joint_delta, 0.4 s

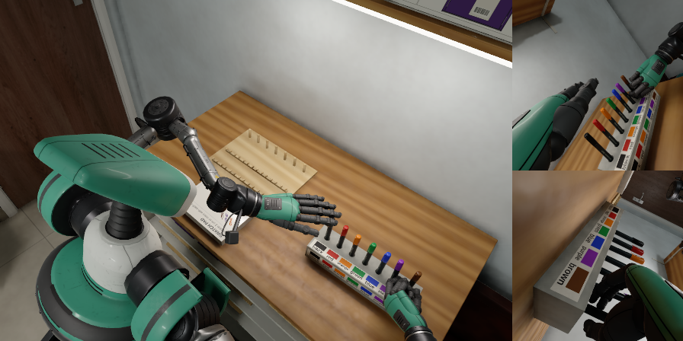R joints 148 102 -133 84 162 -59 -170, 561 -496 76, 96 12 -27, -12 99 0, 20, tips 15 29 124, 24 65 126, 6 63 125, -10 40 64, -22 40 58. L joints 121 8 -83 115 43 -65 74, 429 -232 184, 33 -34 -88, -60 65 -47, 30, tips 55 -104 74, 26 -144 97, 5 -154 102, -18 -145 97, -40 -123 85. Torso joints 104. Base. Camera -3 -497 970, 48 46 -75, 71 -71 2

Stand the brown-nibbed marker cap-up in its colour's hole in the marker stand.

R471575587555428471557502t500499500i500500500m500503501r500500502l500500501 L500500500500500500500501t500500500i500500500m500500500r500500500l500500500 B500500500
